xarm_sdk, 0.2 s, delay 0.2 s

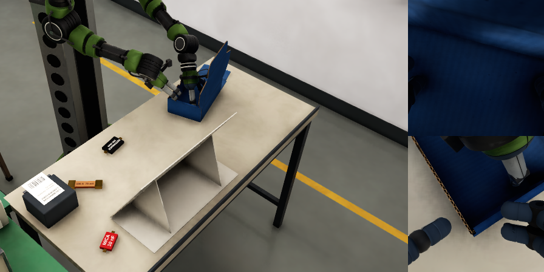R 390 -104 887, 39 41 -83, 86 -49 17, 45, tips 0 -32 129, 12 30 130, -12 30 131. L 480 -23 821, 35 10 -93, 14 -99 -6, 119, tips 0 71 145, 12 -69 146, -12 -61 149. Base. Camera 942 -1391 2012, -22 69 -69, 93 35 5
right.set_servo_cartesian([389.6, -104.0, 887.2, 168.6, -32.6, 66.6])
right.set_gripper_position(302)
right.move_thumb(0.0, -31.5, 129.4)
right.move_index(11.5, 30.4, 130.4)
right.move_middle(-11.5, 30.3, 130.6)
left.set_servo_cartesian([479.7, -22.7, 821.4, -176.6, -20.8, 6.6])
left.set_gripper_position(803)
left.move_thumb(0.0, 71.1, 145.5)
left.move_index(11.5, -69.1, 146.4)
left.move_middle(-11.5, -61.2, 149.0)
base.move(0.0, 0.0, 0.0)

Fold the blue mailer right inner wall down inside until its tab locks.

right.set_servo_cartesian([390.2, -104.2, 886.3, 168.6, -32.5, 66.5])
right.set_gripper_position(298)
right.move_thumb(0.0, -32.0, 129.2)
right.move_index(11.5, 30.2, 130.5)
right.move_middle(-11.5, 30.1, 130.7)
left.set_servo_cartesian([478.0, -21.9, 823.6, -177.3, -20.8, 7.2])
left.set_gripper_position(787)
left.move_thumb(0.0, 68.5, 145.8)
left.move_index(11.5, -69.4, 147.1)
left.move_middle(-11.5, -64.7, 147.7)
